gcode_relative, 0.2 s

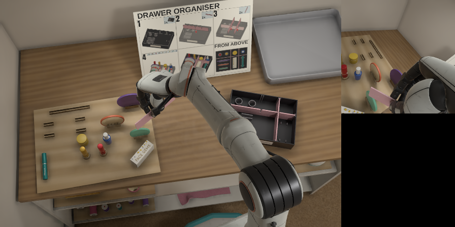R 602 92 162, -15 13 -98, 94 33 -10, 0, tips 21 56 176, 30 77 176, 6 76 175, -14 57 94, -31 56 85. Base. Camera 55 246 1391, 38 -15 -91, -39 -92 -1

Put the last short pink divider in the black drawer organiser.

G91 G1 X-17.4 Y-51.0 Z-1.1 A0.0 B0.0 C5.7 S0.0
